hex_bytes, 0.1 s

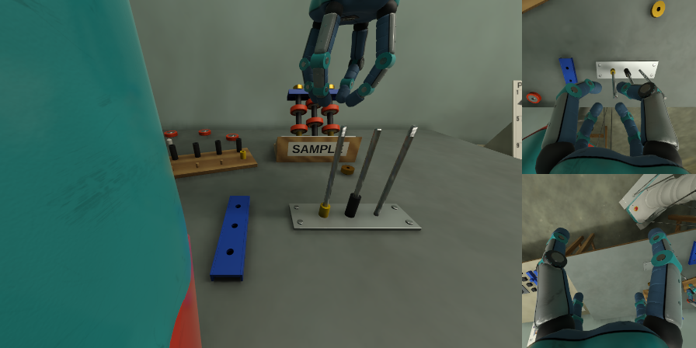R 412 -153 -51, 0 100 0, -53 0 85, 126, tips 0 -73 123, 72 0 123, 0 72 123, -72 0 123. L 95 23 246, 0 100 0, 72 1 70, 33, tips 0 23 123, 23 0 123, 0 -23 123, -22 0 123. Base. Head 58 30. Camera 215, 0 50 87, 100 0 0

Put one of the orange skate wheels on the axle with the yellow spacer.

80080080080080080000080080080080080080080080080080080080094F85B8498008008008B3800800800800800800800800800800800800800800800800800
